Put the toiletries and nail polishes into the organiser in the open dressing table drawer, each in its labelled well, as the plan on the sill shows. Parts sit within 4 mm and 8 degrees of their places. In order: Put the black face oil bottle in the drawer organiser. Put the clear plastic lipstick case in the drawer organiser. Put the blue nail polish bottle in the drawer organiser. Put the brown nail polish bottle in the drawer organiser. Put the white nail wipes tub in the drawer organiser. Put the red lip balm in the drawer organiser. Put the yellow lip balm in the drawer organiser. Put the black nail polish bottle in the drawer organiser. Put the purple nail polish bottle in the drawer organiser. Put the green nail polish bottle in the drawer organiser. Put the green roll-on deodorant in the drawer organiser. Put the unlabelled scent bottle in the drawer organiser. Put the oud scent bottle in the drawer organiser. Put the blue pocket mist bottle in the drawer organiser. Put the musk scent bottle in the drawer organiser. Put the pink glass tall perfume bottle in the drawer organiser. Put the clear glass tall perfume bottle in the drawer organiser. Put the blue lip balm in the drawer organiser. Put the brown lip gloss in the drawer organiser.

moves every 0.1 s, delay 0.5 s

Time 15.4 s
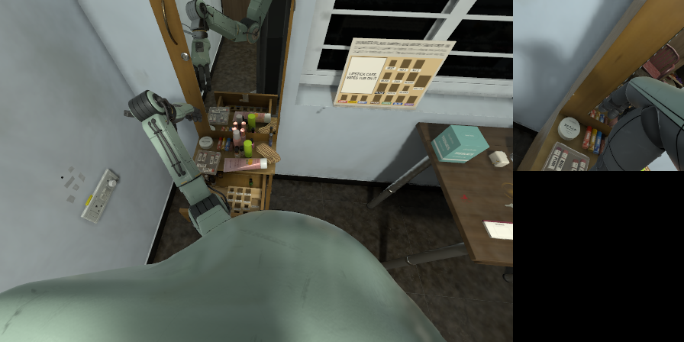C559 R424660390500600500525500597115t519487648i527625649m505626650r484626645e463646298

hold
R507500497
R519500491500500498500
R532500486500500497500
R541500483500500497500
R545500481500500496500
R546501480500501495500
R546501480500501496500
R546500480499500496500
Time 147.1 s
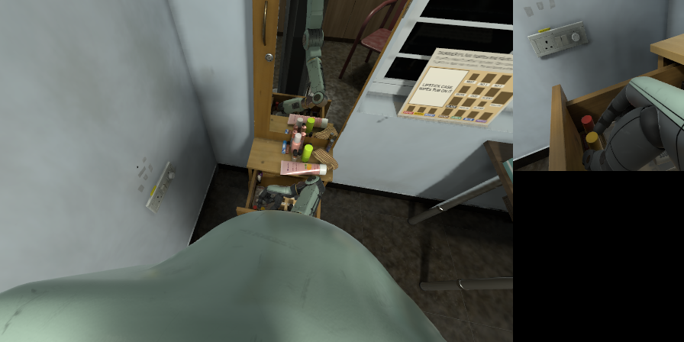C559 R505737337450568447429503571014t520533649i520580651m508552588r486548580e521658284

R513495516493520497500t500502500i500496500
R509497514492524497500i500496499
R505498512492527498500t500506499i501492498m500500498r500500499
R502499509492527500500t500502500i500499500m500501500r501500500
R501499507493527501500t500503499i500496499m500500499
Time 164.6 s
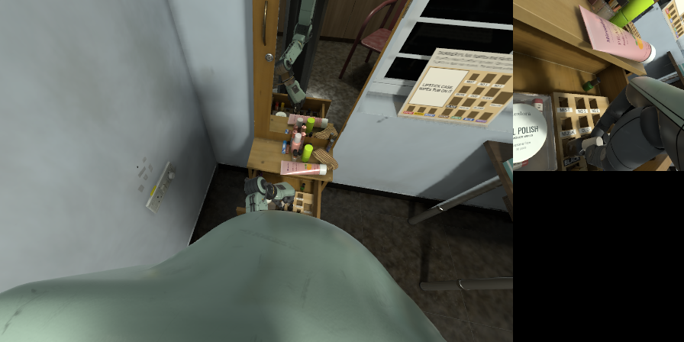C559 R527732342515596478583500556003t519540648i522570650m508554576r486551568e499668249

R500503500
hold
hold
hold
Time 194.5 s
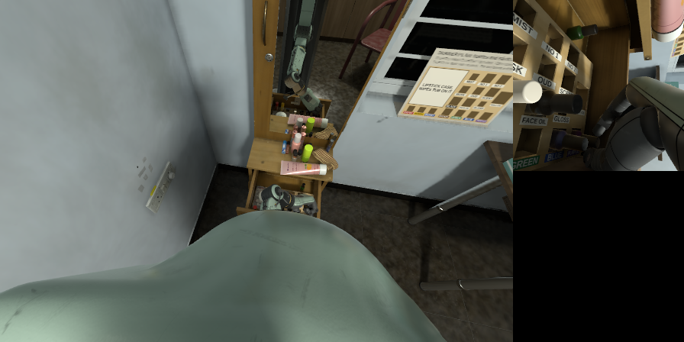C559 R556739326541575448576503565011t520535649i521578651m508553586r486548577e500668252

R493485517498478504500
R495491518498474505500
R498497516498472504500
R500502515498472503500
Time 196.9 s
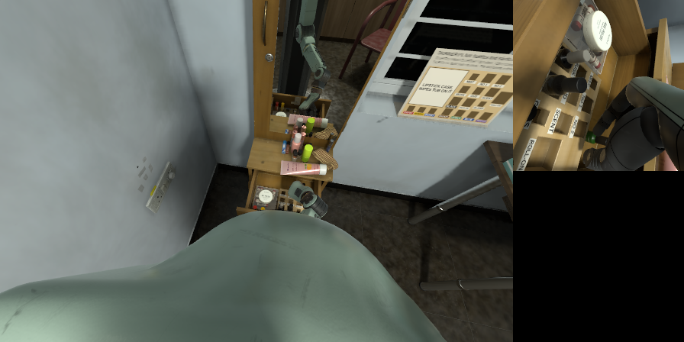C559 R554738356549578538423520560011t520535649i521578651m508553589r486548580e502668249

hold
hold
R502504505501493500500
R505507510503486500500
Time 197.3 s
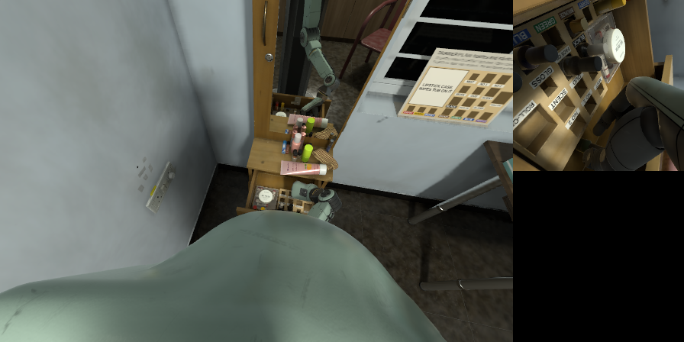C559 R555740362532577555406519527011t520535649i521578651m508553589r486548580e512666261

R506506512505486502500
R504505512505489503500
R503502510504492502500
R502500507503494501500
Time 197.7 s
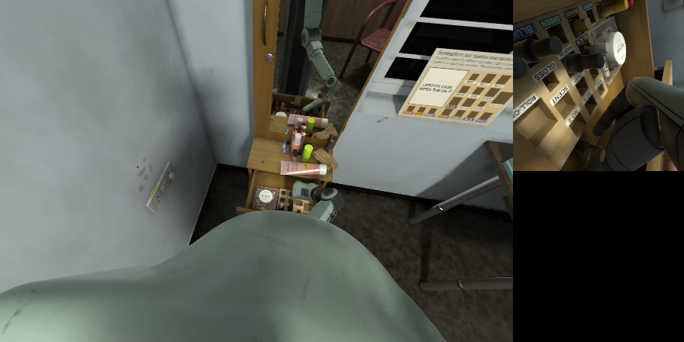C559 R555740362529578556404518523011t520535649i521578651m508553589r486548580e515665264

R501500504
hold
hold
Rt500503500i500497500
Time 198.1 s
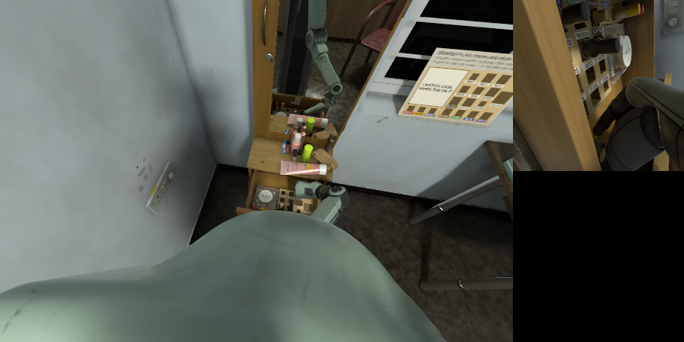C559 R556743368515574566401515506011t520535649i521578651m508553589r486548580e524661272

Rt500506500i500494500
Rt500506500i501493500
Rt500506500i501493500
Rt500503499i501496499
Rt501508497i501492497m500500498r500500498
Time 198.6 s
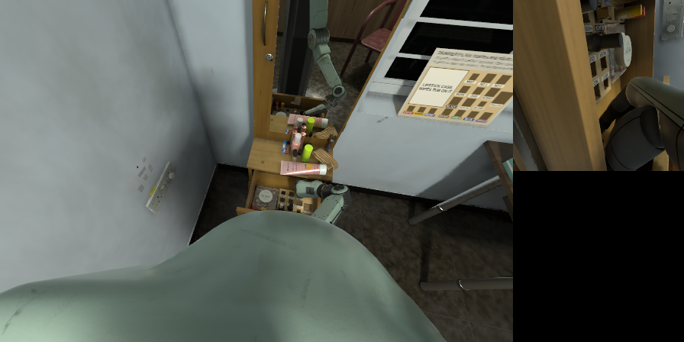C559 R557743370512572568401514502011t520535649i521578651m508553589r486548580e527659276

Rt501513495i502488495m500500496r500500496
Rt502514496i502487496
Rm500500496r500500496
Rm500500496r500500497
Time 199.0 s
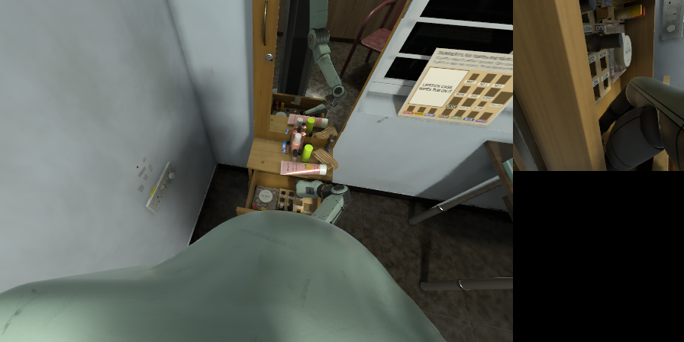C559 R557743370512572568401514502005t520539649i521573651m508553589r486548580e527659276

Rm500500496r500500497
Rm500500496r500501497
hold
R500500499m500500497r500501497
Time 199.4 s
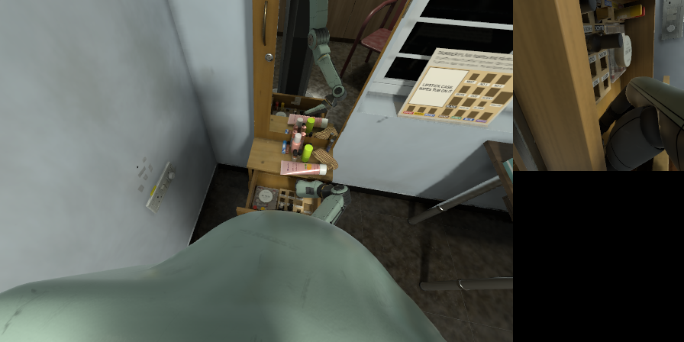C559 R557743369512572568401514502002t519540648i522571650m508553586r486548576e527659276

R498497495502500500500m500500497r500501497
R496493491505501501500
R495483489506504501500m500501497r500501498
R495474490505507500500
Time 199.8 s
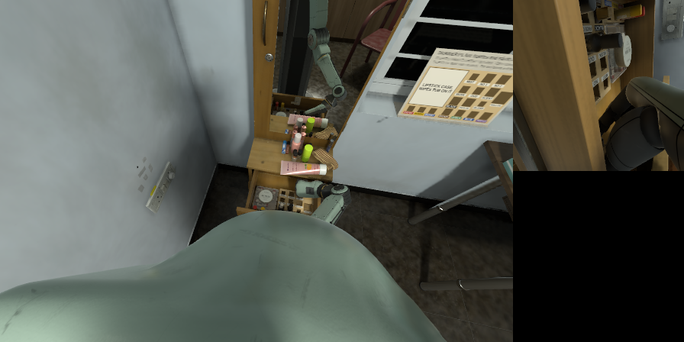C559 R557743370512572568401514502002t519541649i522571651m508553581r486549572e527659276

R494476491503513499500
R493482492500520499500
R492487492498525499500
R492491491498527499500
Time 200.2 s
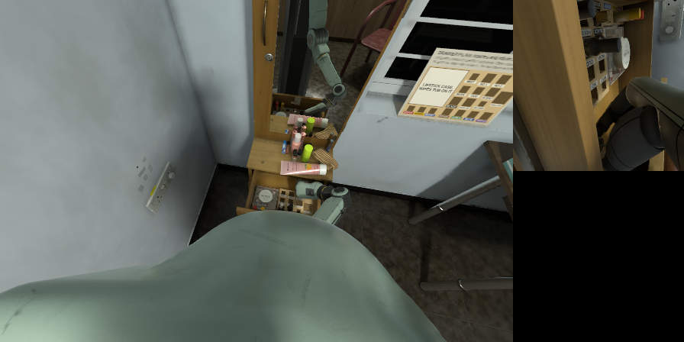C559 R556742368512571569401514503002t519541649i522571651m508553578r486550569e525661272

R493495491498527499500
R494497493498524498500
R494498494498522498500
R494498494499520499500
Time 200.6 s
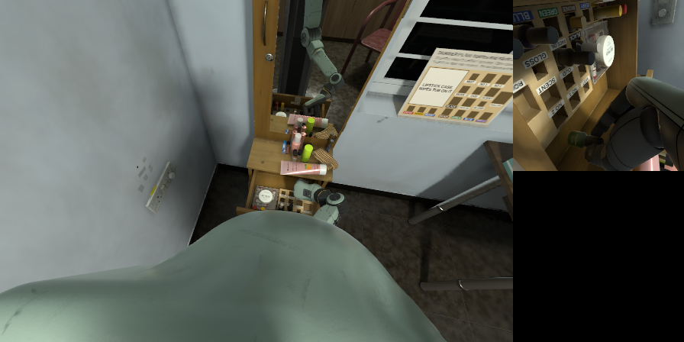C559 R554731363526568569404514523003t519541649i522571651m508554576r486551568e512666259

R495497495499519500500
R496497495498518500500t503513496r500501500
R496498495498517500500
R496498495499517500500
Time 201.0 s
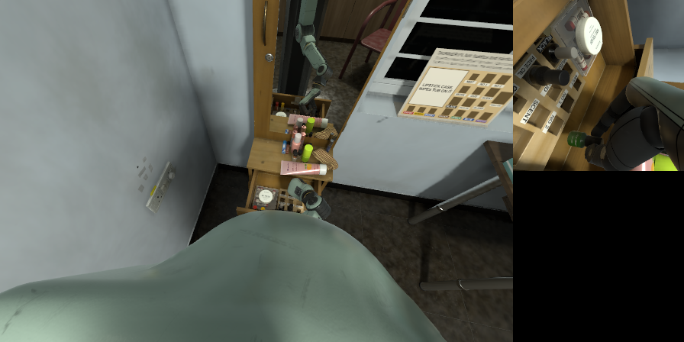C559 R553729359551570550420517558003t519541649i522571651m508554576r486551568e500668247

R496497494499518500500
R496497494499518500500
R496498493500518500500
R496498493500519500500
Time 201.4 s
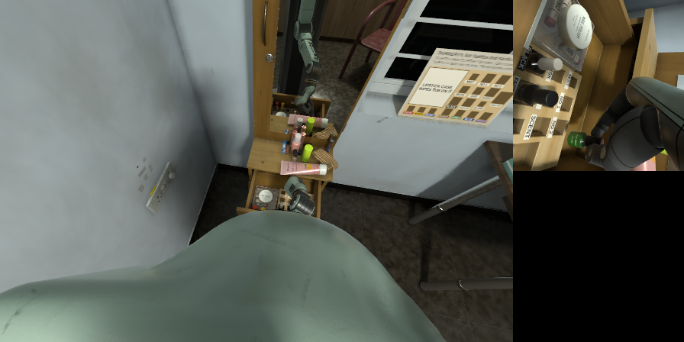C559 R551728356564571531441520578003t519541649i522571651m508554576r486551568e497668241

R496497491500521499500
R496496490500522499500
R495497489500524499500t504512496
R495496487500526498500
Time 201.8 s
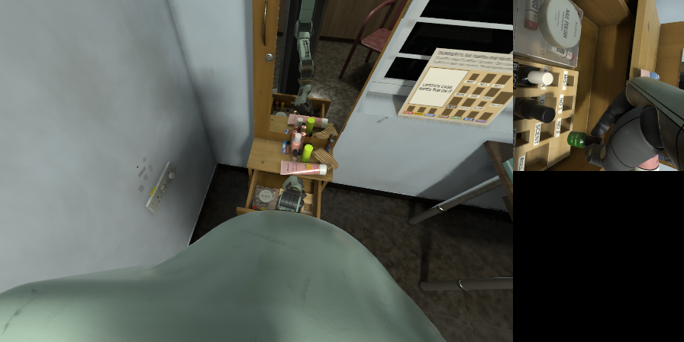C559 R550727352569571511463521591003t520541649i522571651m508554576r486552568e497668239

R495496486500528498500
R495496486500529499500
R494497486500529499500
R493498487499529499500
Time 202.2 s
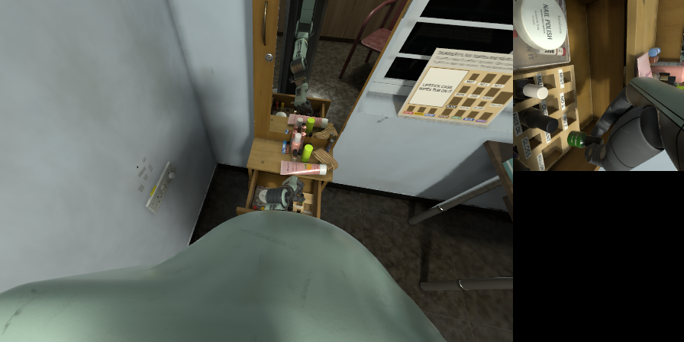C559 R548726347570571490493521597003t520541649i522572651m508554576r486552568e498668240

R493500489499529500500
R493502492500529500500
R492505493501529500500
R492509495501529501500
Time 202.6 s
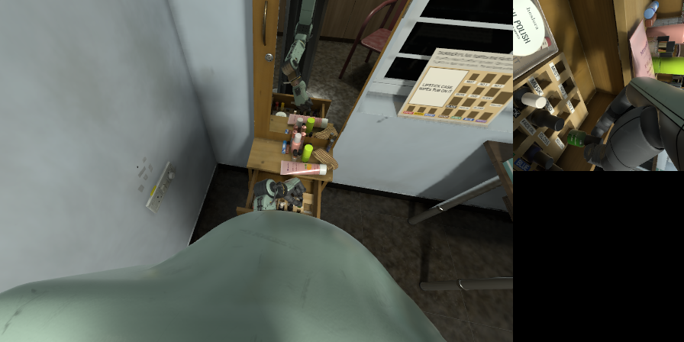C559 R546724340562569463533520592003t521541648i522571651m508554576r486552568e499668247

R493513496501529501500
R495516496501528499500
R497518497502526498500
R496517497502522499500
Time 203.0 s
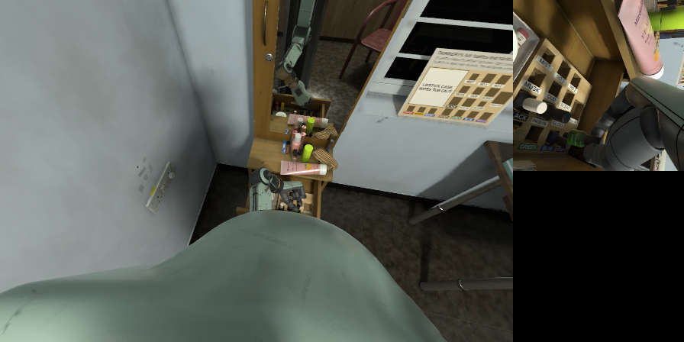C559 R542724334541569441569518570003t521541648i522571651m508554576r486552568e499667260

R496513498501515499500
R498506499500507499500
R500501500501502500500
R500500500
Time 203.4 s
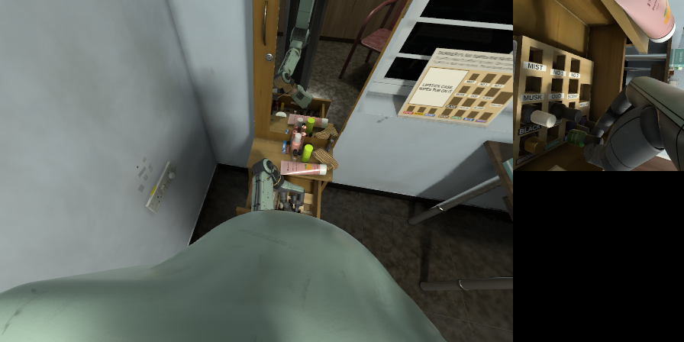C559 R538729332514571431593516534003t521541648i522571651m508554576r486552568e500664274

hold
hold
R500502500t501512497
R500503500
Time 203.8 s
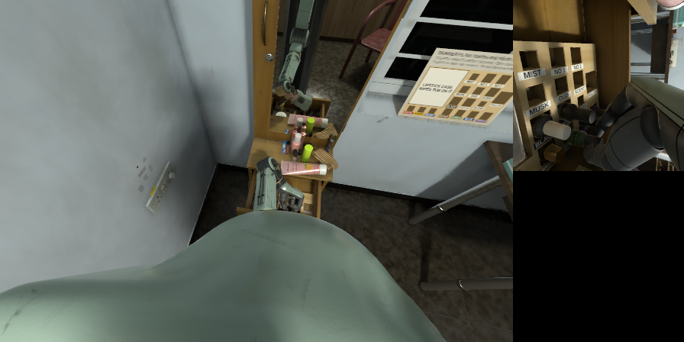C559 R536735331499572430598513512003t521541648i522571651m508554576r486552568e501661282

R500504500
R500504500
R500504500
R500503500
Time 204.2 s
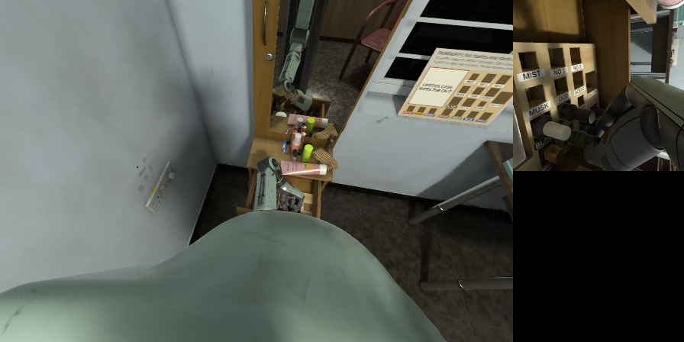C559 R536735331498572431598514512003t521541648i522571651m508554576r486552568e501661281

R500502500
R500500500501500500500
R500500500
hold
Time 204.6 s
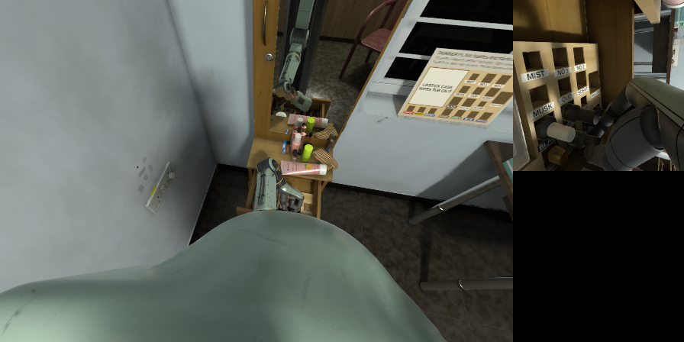C559 R536736331498572431598514512003t520541649i522571651m508554576r486552568e501661282

hold
R500503500
R500507500
R500508500
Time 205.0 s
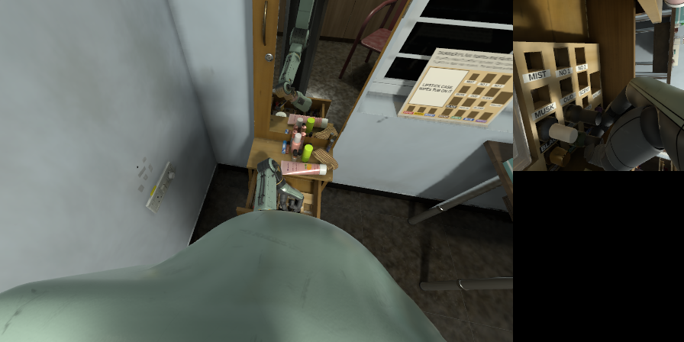C559 R536737331498573431598513512003t520541649i522571651m508554576r486552568e501661282

R500506500
R500503500
R500502500
hold
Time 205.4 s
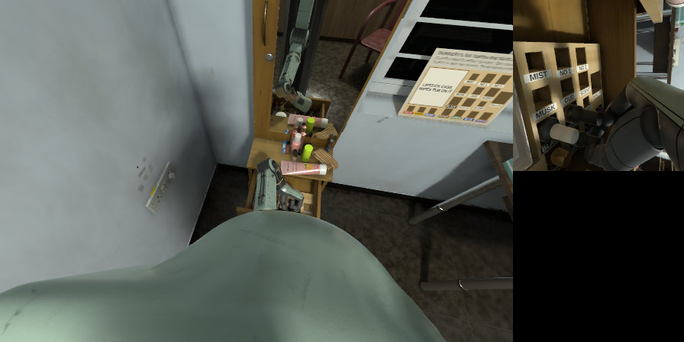C559 R536738331498573432598513512003t520541649i522571651m508554576r486552568e501661282

hold
hold
R500501500
R500502500t502509498i501490497
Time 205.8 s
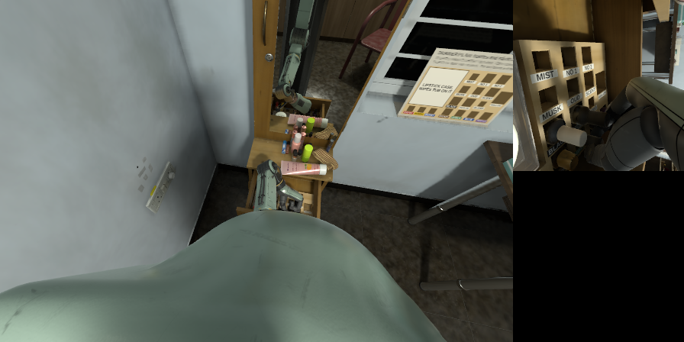C559 R536741331498573432598513512003t520541649i522571651m508554576r486552568e502661283

Rt500503499i500497499
Rt500499500i500501500
hold
R500500500i500501500
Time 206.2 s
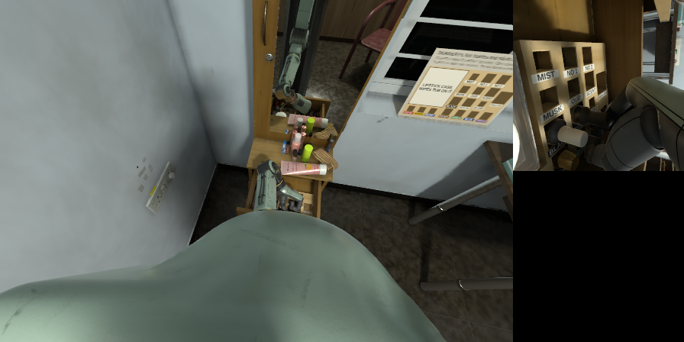C559 R536741331498573432598513512003t520541649i522571651m508554576r486552568e502660283

Rt500499500i500501500
Rt500497500i500503500
Rt500495500i499505500m500498503r500499503
Rt500497500i499503500m500499504r500499506
Rm500499509r500499506
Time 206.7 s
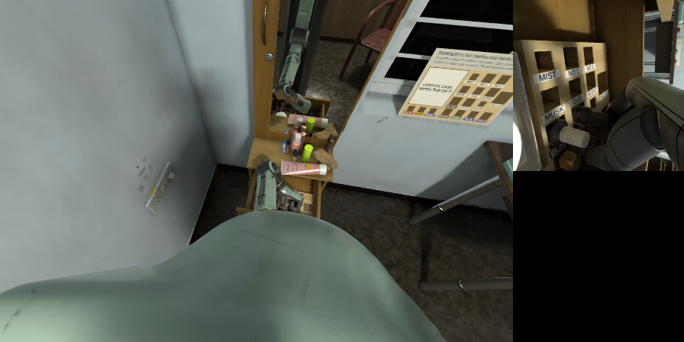C559 R536741331498573432598513512006t520539649i522573651m508554576r486552568e502660284

Rm500500506r500499506
Rr500499505
Ri500499499m500500503r500498505
hold
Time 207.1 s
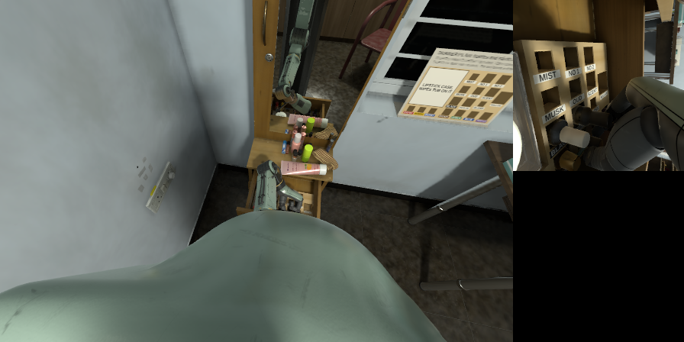C559 R536742331498573432598513512010t520536649i522576651m508554576r486551568e502660284

Rm500500503
R500499500t499501500m500500503
R500491502501500500500
R501481504503500501500t499498500i499502500m500500502
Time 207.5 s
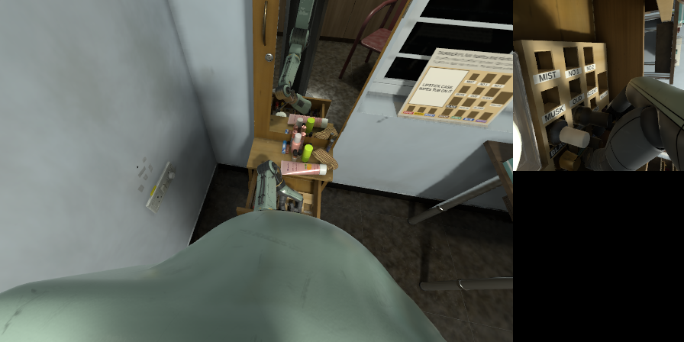C559 R536742331498573432598513512011t520535649i521578651m508553584r486550576e502660284

R505471509506499502500t500494500i499506500
R510463514508496502500t500491500i499509500
R514460523511491501500t500490500i499510500
R516462530512487501500i499507500
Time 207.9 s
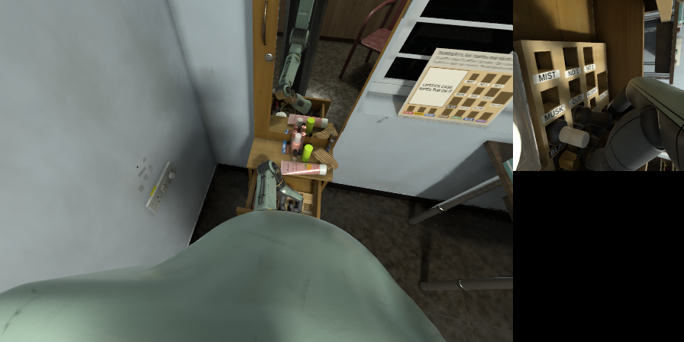C559 R536741331498573432598513512010t520535649i521577650m508552588r486548579e502660284

R518463535513484501500
R520465536513483500500
R521466536514483501500
R521466537514483502500
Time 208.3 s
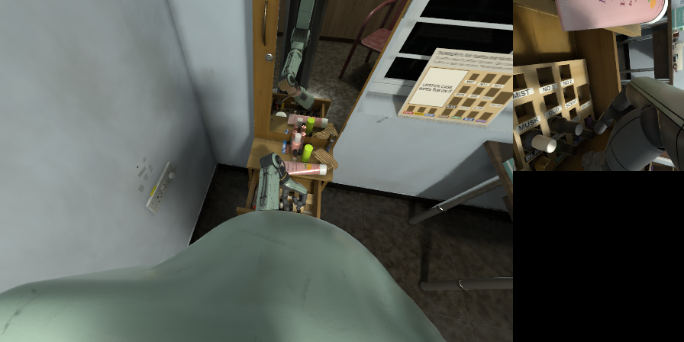C559 R539727337499580440597514518021t519528649i520584650m508552589r486548579e502662278

R521470539514484503500
R522475541514484504500
R522482544513483506500
R522489545512484507500
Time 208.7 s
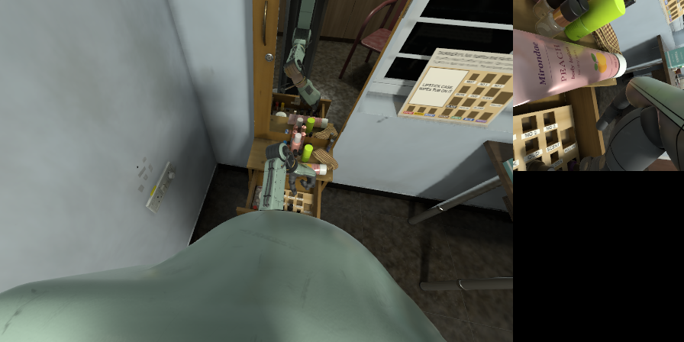C559 R547712353510590458590510543028t519523649i519589650m508552589r486548579e503663275

R517494539510487506500
R510498529507490505500
R505500516505494503500
R501500506
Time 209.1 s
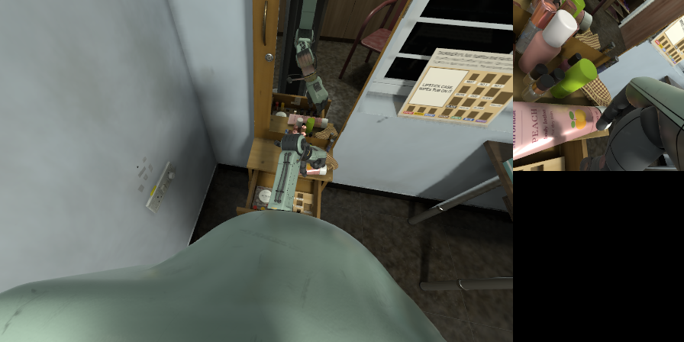C559 R557700371512597480576504565028t519523649i519589650m508552589r486548579e507662278

hold
hold
hold
hold
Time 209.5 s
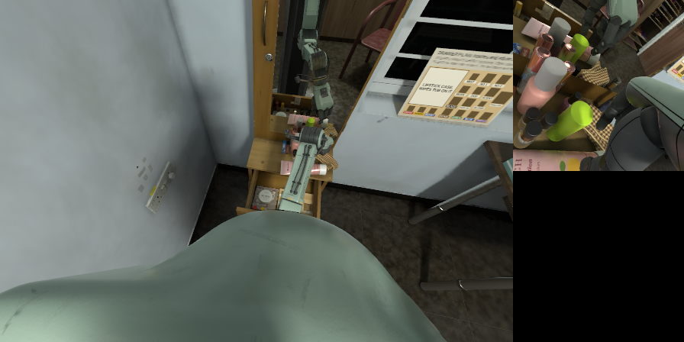C559 R563698386506600493563502578028t519523649i519589650m508552589r486548579e514659285

R498500509501497502500
R495499517503493504500
R492498517503493504500
R489499513502494503500
R489499509502495502500
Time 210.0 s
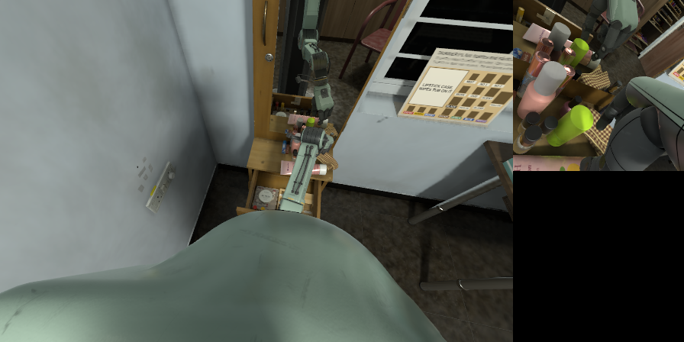C559 R563698387506600495562501578028t519523649i519589650m508552589r486548579e514658285

R492500505502497501500
R496500502501499501500
hold
R500500500
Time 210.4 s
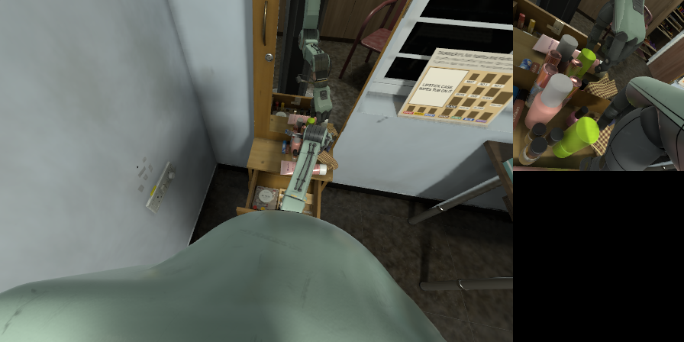C559 R560698393502600498556501583028t519523649i519589650m508552589r486548579e516657288

Rt500504500i500498500
Rt500507500i500495500
hold
Rt500506500i500495500
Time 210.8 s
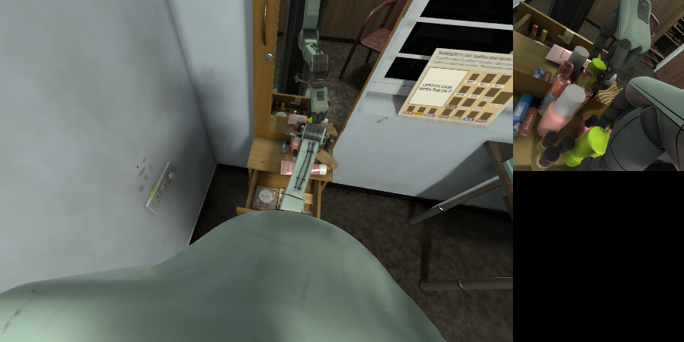C559 R557698396500600500552500585028t519523649i519589650m508552589r486548579e516657289

Rt501500500i500498500
Rt501504499i501495499
Rt501509498i501491498m500500497r500500497
Rt501514496i502487497m500500496r500500496
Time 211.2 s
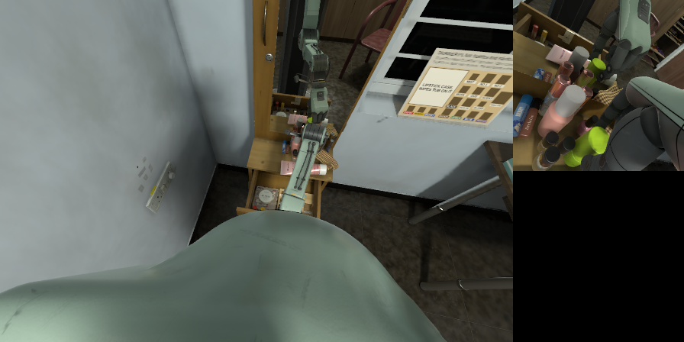C559 R557697396500600500552500585022t519528649i520586650m508552589r486548579e516657289

hold
Rm500500496r500500497
Rt500512498m500500496r500500497
Rm500500496r500500497
Rm500500496r500501497
